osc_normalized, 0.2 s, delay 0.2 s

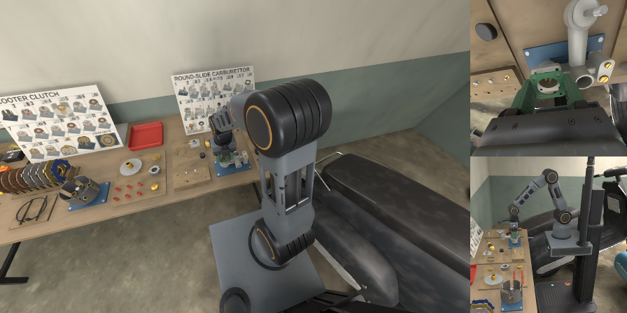R 427 68 86, 0 0 -100, -3 -100 0, 50. Base. Head -17 54. Camera 10 145 650, 57 -17 -80, -29 -96 0

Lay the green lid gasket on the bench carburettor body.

[-0.001, 0.000, -0.015, 0.000, 0.000, 0.000, 0.26, 0.000, 0.000, 0.000, 0.000, 0.000]
